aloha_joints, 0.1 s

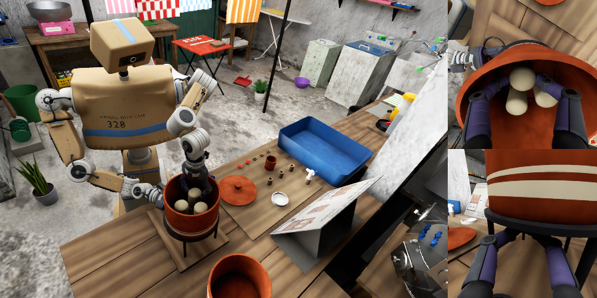R joints 40 -6 -88 62 37 -2 130, 485 167 107, 69 71 12, 71 -70 1, 0, tips 0 -7 146, 0 7 145. L joints 128 -1 -140 59 -64 56 15, 499 185 223, 0 0 -100, 67 75 0, 42, tips 0 30 146, 0 -29 146. Torso joints 459. Base. Camera 1032 54 907, -70 30 -65, 32 94 9
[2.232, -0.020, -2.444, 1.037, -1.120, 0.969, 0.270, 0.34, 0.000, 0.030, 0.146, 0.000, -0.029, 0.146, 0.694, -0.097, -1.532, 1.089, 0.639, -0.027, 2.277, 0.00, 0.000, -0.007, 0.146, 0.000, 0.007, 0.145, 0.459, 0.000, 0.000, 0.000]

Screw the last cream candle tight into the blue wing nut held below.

[2.229, -0.022, -2.443, 1.031, -1.125, 0.971, 0.178, 0.33, 0.000, 0.032, 0.146, 0.000, -0.031, 0.146, 0.695, -0.098, -1.531, 1.086, 0.637, -0.026, 2.279, 0.00, 0.000, 0.019, 0.130, 0.000, -0.030, 0.119, 0.459, 0.000, 0.000, 0.000]
